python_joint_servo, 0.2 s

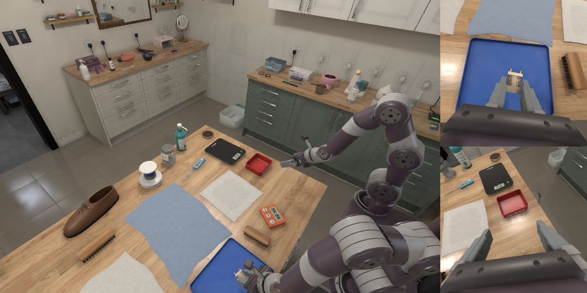R joints 4 3 21 137 25 -25 169, 426 -258 192, 64 -23 -73, -34 -94 0, 94. L joints 38 -6 66 107 112 30 20, 372 301 82, 57 -13 -81, -23 -97 0, 31. Torso joints 750. Base. Camera 299 628 960, 39 -65 -65, -84 -54 3
right.servo_j([0.078, 0.050, 0.375, 2.394, 0.440, -0.442, 2.942])
right.gripper.move(0.094)
left.servo_j([0.658, -0.101, 1.152, 1.872, 1.963, 0.515, 0.344])
left.gripper.move(0.031)
torso.move(0.750)
base.move(0.000, 0.000, 0.000)

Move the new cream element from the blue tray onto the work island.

right.servo_j([0.078, 0.049, 0.375, 2.394, 0.438, -0.442, 2.944])
left.servo_j([0.634, -0.093, 0.901, 2.023, 1.706, 0.536, 0.543])
left.gripper.move(0.000)
